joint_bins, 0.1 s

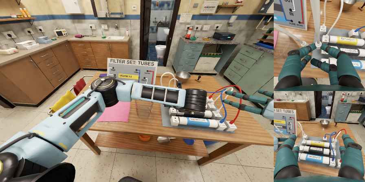R joints 19 22 26 135 52 -93 83, 498 -302 310, 87 32 -37, 34 -94 0, 112, tips 18 -67 131, 19 66 131, -19 66 131, -19 -66 131. L joints 88 1 -88 89 -134 97 12, 527 -68 178, 65 12 -75, 26 -96 8, 7, tips 18 9 130, 19 -14 130, -19 -31 132, -19 -15 116. Torso joints 654. Base. Head 17 41. Camera 134 23 562, 72 22 -66, 30 -95 0

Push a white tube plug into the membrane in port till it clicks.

128 128 128 128 128 128 128 255 128 128 128 128 128 128 128 128 128 128 128 128 123 120 121 120 126 124 128 0 128 128 128 128 128 128 128 128 128 128 128 128 128 128 128 128 128 128
